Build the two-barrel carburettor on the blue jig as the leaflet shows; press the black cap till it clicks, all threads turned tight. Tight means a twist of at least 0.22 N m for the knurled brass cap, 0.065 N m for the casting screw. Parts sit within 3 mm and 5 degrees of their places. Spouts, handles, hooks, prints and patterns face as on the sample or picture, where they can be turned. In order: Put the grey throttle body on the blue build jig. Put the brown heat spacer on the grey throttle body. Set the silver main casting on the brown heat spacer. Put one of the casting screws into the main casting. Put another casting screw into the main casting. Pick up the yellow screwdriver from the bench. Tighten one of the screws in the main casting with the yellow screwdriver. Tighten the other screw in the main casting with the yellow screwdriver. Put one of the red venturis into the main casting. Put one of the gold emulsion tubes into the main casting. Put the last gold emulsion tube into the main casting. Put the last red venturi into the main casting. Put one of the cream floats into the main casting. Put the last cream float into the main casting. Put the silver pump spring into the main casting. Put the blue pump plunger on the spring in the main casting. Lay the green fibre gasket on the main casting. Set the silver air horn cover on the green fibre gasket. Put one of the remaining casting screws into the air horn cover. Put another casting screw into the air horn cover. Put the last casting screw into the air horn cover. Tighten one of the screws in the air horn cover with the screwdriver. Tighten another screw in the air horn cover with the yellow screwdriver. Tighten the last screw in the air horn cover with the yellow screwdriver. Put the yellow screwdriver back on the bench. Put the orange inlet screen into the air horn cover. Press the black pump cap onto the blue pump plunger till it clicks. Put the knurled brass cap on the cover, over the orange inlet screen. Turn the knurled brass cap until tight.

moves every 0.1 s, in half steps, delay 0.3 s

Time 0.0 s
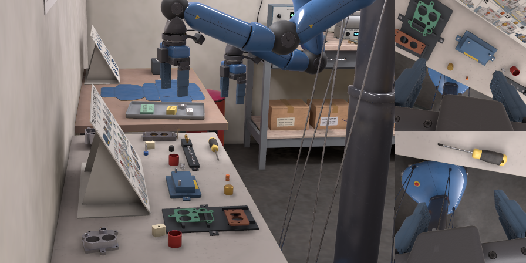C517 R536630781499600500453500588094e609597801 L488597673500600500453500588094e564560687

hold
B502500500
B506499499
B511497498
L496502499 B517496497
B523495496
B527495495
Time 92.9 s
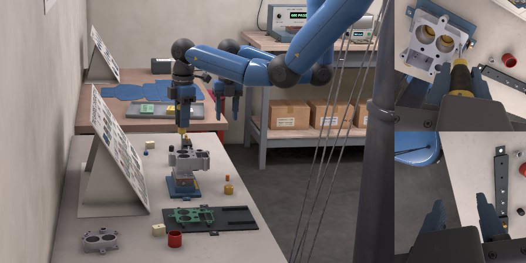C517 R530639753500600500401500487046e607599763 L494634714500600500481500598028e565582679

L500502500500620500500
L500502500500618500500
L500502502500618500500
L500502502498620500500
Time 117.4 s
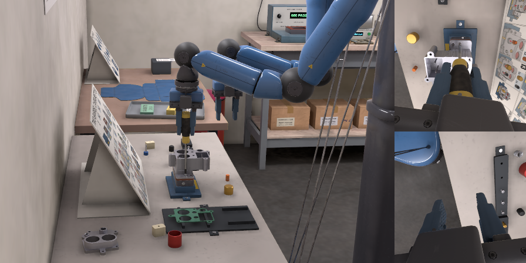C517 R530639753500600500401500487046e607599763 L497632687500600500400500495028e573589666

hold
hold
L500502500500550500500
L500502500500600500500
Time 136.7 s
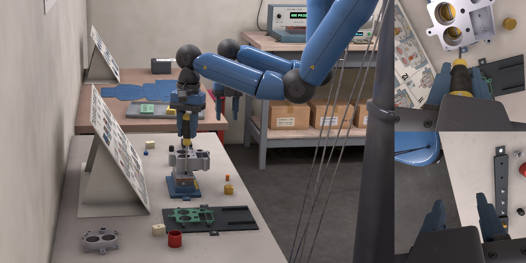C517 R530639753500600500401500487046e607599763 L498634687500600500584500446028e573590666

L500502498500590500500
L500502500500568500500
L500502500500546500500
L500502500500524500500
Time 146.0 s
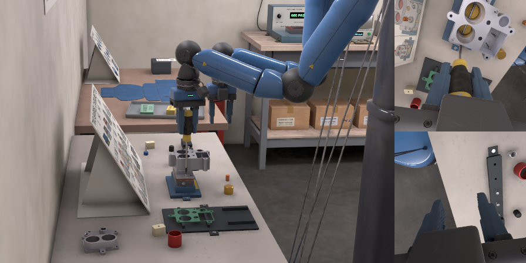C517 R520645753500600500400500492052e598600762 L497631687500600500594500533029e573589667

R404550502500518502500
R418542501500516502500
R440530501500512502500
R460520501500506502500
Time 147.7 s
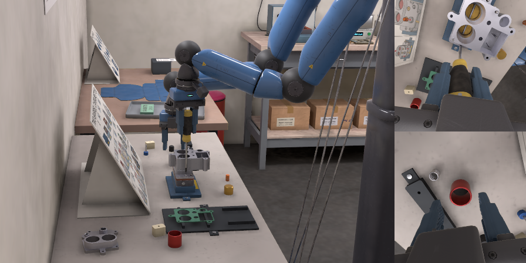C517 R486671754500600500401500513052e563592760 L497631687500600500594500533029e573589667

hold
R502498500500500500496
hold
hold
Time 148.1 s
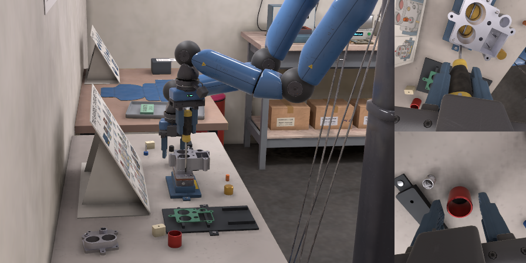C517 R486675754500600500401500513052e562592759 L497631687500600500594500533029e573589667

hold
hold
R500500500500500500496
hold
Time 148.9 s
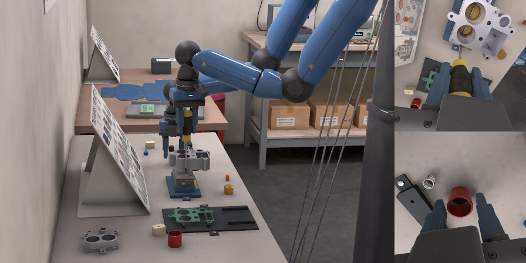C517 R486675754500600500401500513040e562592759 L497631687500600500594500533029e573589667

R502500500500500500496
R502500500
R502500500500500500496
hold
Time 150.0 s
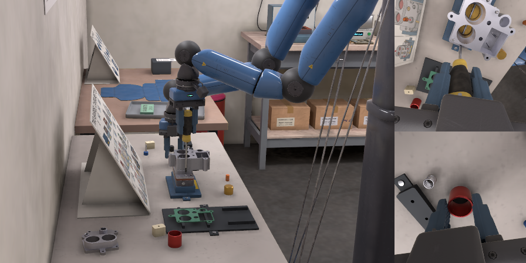C517 R486674754500600500401500513034e562592759 L499631687500600500594500533029e574590666

R509400459500546500500 L611534481
R513398441500554498500 L603534482
R514414425500558498500 L577528486
R513434411500562498500 L549520490
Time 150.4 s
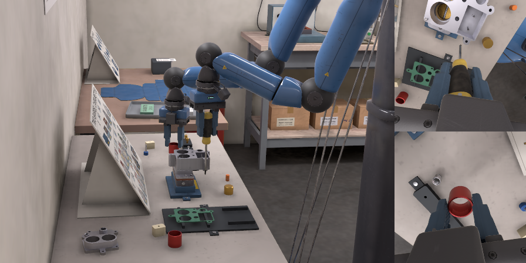C517 R486661750499600500405500530034e566593759 L515633684499600500594501533029e586595663

R516462396500562498500 L530512496
R517486388500560500500 L518506499
R518496396500552500500 L510504499
R517498410498542500500 L508502497
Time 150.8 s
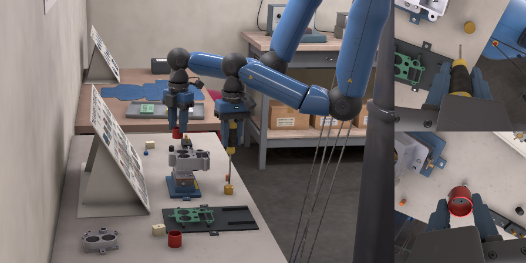C517 R490643730500600500431500573034e566593752 L531639681500600500594500533029e605599658

R515498433498530500500
R510500455500518500500
R504500474500510500500
R503500484
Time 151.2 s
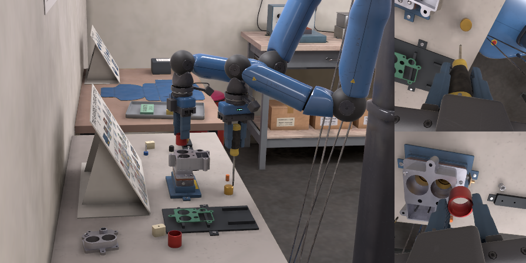C517 R494643710500600500458500591034e565591745 L533639681500600500594500533029e607599658

R501500490498502500500
R502498494
R502498498500502500500
hold
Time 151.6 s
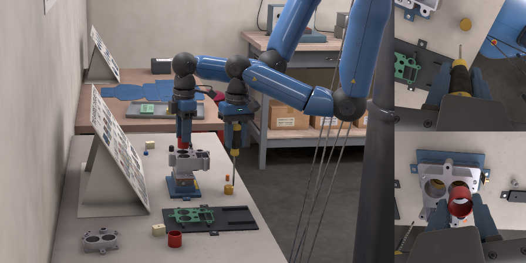C517 R495643706500600500463500593034e565591743 L533639681500600500594500533029e607599658

hold
R498510500
R496522500500498500500
R496522502
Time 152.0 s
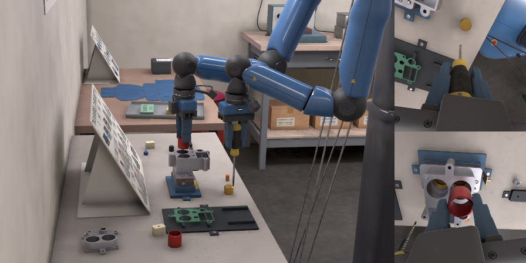C517 R495643705500600500464500593034e565591743 L533639681500600500594500533029e607599658

R498516502
R500508500
R502502500
hold
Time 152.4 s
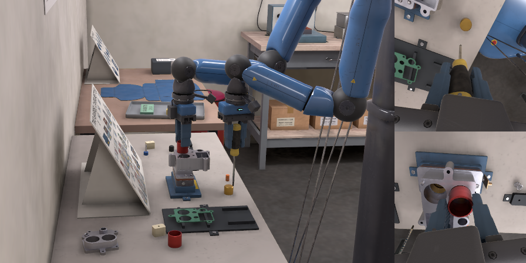C517 R494647705500600500463500593034e564591743 L533639681500600500594500533029e607599658

hold
R500508500
R500518500
R500522500
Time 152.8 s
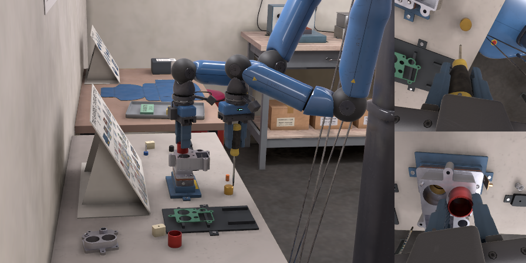C517 R494648705500600500463500593034e565591743 L533639681500600500594500533029e607599658

R500520500
R500510500
hold
hold
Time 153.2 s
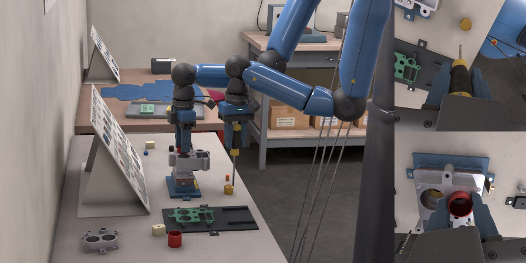C517 R494652705500600500463500593034e564591743 L533639681500600500594500533029e607599658

R502500500500500500510
R502500500500500500507
hold
hold
hold
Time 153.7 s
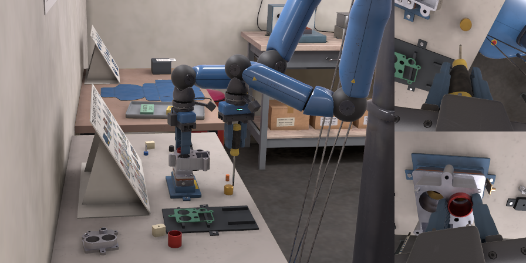C517 R494652705500600500463500593034e565591743 L533639681500600500594500533029e607599658

hold
R500496500
R500490500
R499482510500498500500
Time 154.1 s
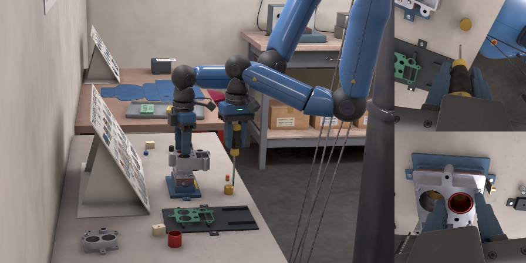C517 R494652705500600500463500593041e565591743 L533639681500600500594500533029e607599658

R500470528500492500500
R503474558500486500496
R504492592500480500500
R503510614500474500500
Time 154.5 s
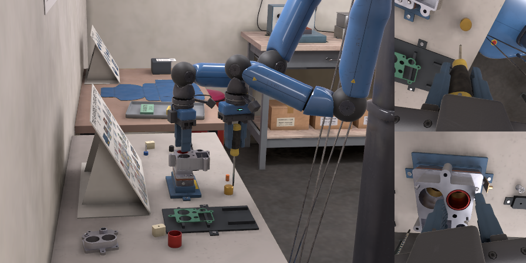C517 R494648708500600500460500592041e565591745 L533639681500600500594500533029e607599658

R504520620500468500500
R504524620500466500496
R504524620502466500500
R504524622502464500496
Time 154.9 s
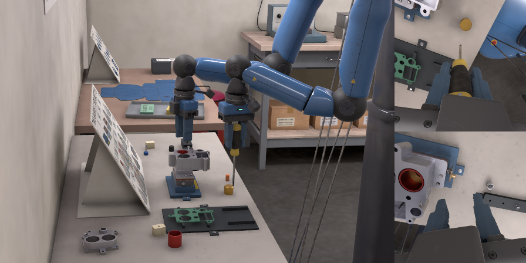C517 R495649731500600499443501582037e571595754 L533639681500600500594500533029e607599658

R504526622502464500500
R502526622502466502496
R502524622500466502500
R503524616500470500500
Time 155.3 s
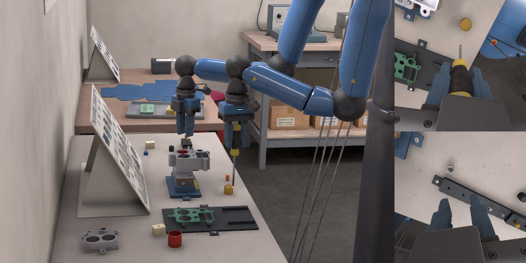C517 R496655758501600499423501564029e575596761 L533639681500600500594500533029e607599658

R503522606502474500500
R501516586502480500500
R501510560502488500500
R501508538502494500500
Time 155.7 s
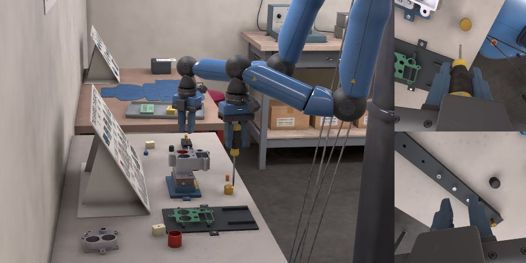C517 R497660783500600499411501545025e575596767 L533639681500600500594500533029e607599658

R500504524502496502500
R499500514
R501500508500498500500
hold
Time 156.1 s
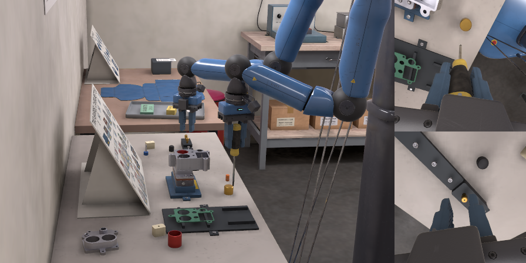C517 R497662793500600500408500539025e573595770 L533639681500600500594500533029e607599658

R500500502
hold
hold
hold
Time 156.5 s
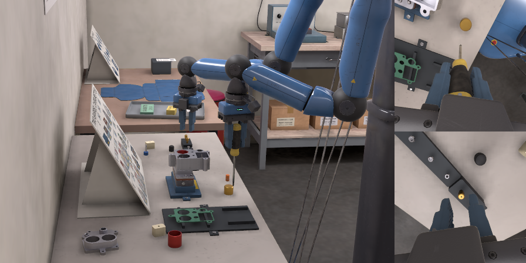C517 R497662794500600500408500538025e573595771 L533639681500600500594500533029e607599658

R500522500
R500546500
R500546500
R500536500
R500518500
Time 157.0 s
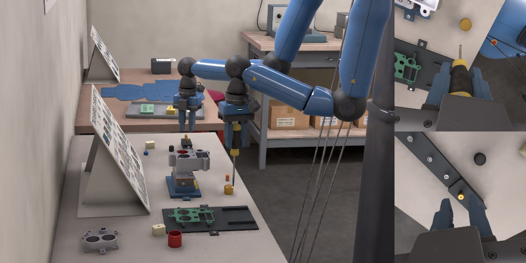C517 R497666794500600500408500538025e572595771 L533639681500600500594500533029e607599658

R500504500
hold
R500500500502500500475
hold
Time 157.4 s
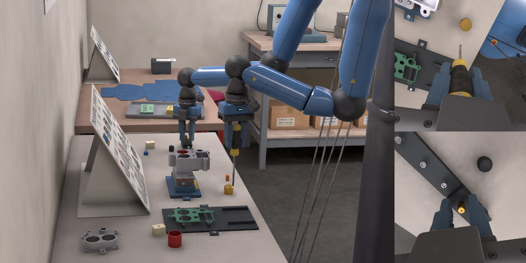C517 R497672794500600500408500538025e571595771 L533639681500600500594500533029e607599658

hold
hold
hold
hold
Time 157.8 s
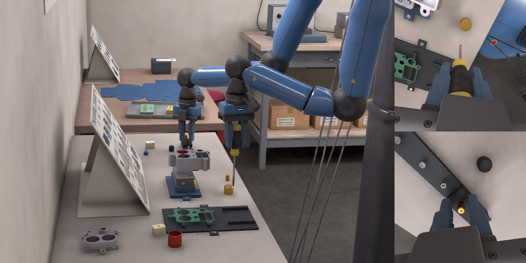C517 R497672794500600501408500538025e571595771 L533639681500600500594500533029e607599658

hold
hold
hold
hold
hold
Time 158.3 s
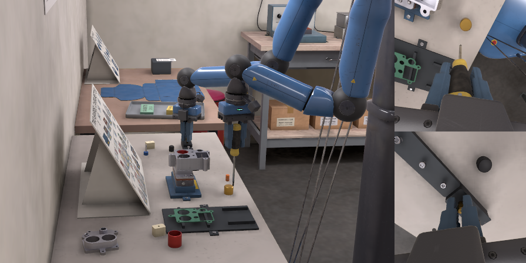C517 R497672794500600501408500538010e571595771 L533639681500600500594500533029e607599658

hold
R500474500 L498500474
R502448496 L495500442
R502438478 L493498410
R504440455 L493498392
R504448423 L493500392
R506458397 L492500404
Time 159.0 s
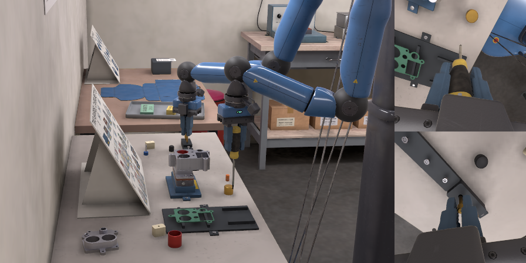C517 R497664793500600501408500538010e573595770 L532639669500600500594500533029e608599656

R507466385 L492498428
R506472381 L496498454
R506476381498502500500 L498498474
R506474381 L499498484
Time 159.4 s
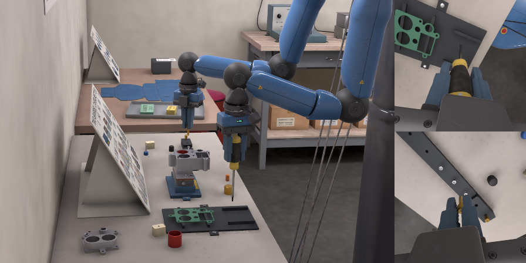C517 R498653772500600501408499538010e577597764 L530639649500600500594500533029e608599655

R508474381 L499498490
R506474381 L499500492
R506472381
R506472379
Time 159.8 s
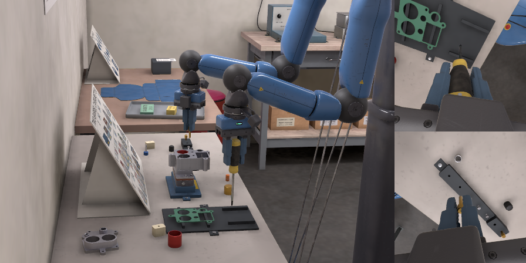C517 R499648746500600501408499539010e578597759 L530639645500600500594500533029e607599655

R506474381
R504474383
R505480391
R506488405
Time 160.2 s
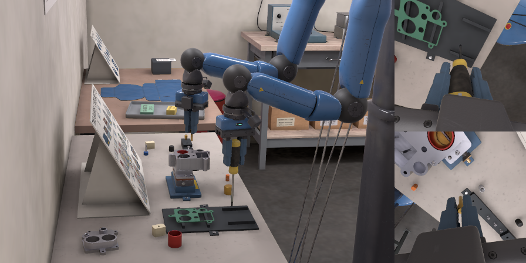C517 R501642720500600501408499539010e573595751 L530639644500600500594500533029e607599654

R504496431
R502504456
R502508476
R499510490
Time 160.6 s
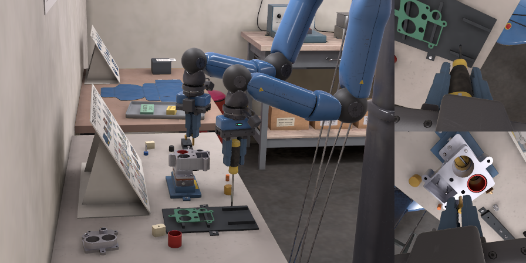C517 R502639701500600501408500539010e569592744 L530639644500600500594500533029e607599654

R500508496
R500506498
hold
hold
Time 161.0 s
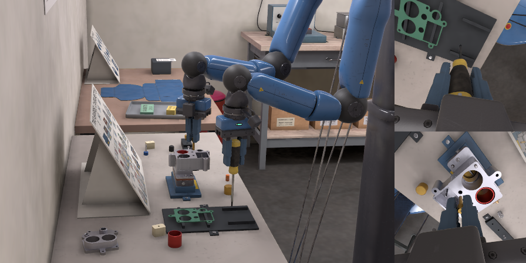C517 R502641696500600500408500539010e568591741 L530639644500600500594500533029e607599654

hold
R502510502502500500500
R502520502
R502520502
R500516500
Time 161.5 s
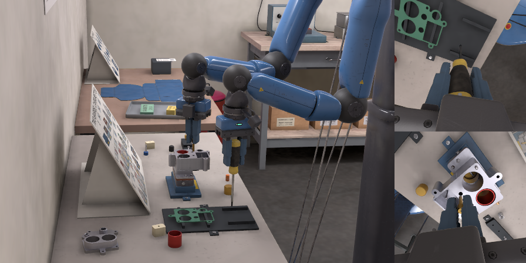C517 R502642696500600500408500539010e568591741 L530639644500600500594500533029e607599654

R500510500
hold
hold
R500498500
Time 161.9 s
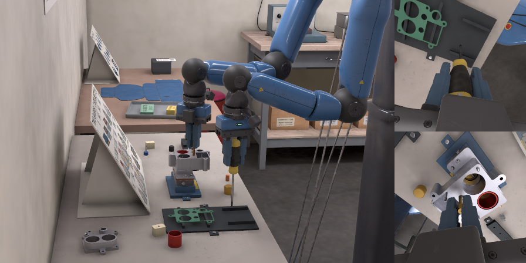C517 R502646696500600501408500539010e568591741 L530639644500600500594500533029e607599654

R500500500
R500506500
R500514500
R500518500
R500518500
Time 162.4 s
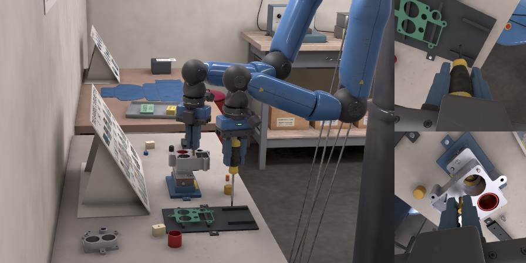C517 R502646696500600501408500539010e568591741 L530639644500600500594500533029e607599654

R502518500
R500516500
R500510500
hold
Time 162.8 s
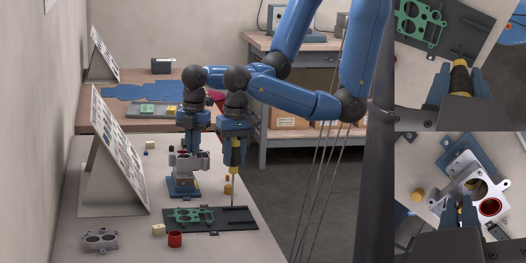C517 R502651696500600501408500539010e568591741 L530639644500600500594500533029e607599654

hold
R500502502500500500510
R500502502500500500507
hold
R502502500
hold
